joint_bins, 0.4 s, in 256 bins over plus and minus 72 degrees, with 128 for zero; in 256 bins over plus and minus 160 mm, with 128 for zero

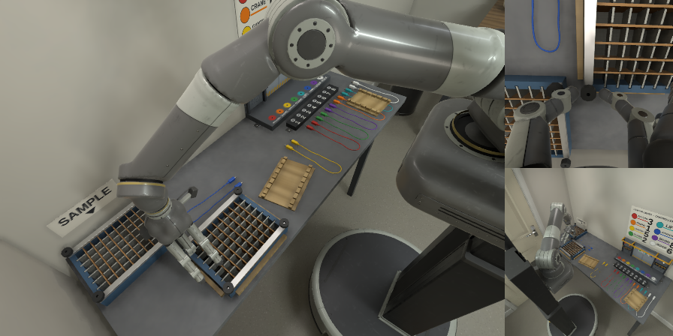R joints -38 67 9 68 -26 55 -140, 558 465 868, 0 0 -100, -100 9 0, 33, tips 0 -29 176, 30 125 157, 0 27 178, -30 125 157. Torso joints 883. Base. Camera 165 565 1556, 43 -47 -77, -79 -61 -7

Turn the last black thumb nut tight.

128 128 128 128 128 128 128 39 128 132 128 128 128 128 128 124 128 128 128 128 128 128 128 128
